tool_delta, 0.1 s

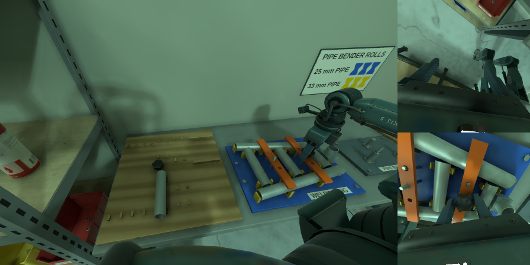R 392 412 379, 0 100 1, 80 -1 60, 46. L -454 315 -99, 0 100 0, 88 0 48, 110. Base. Head -24 40. Camera 490, 0 64 77, 100 0 0

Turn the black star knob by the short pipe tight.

R500500500500500495485 L500500500 B500500500
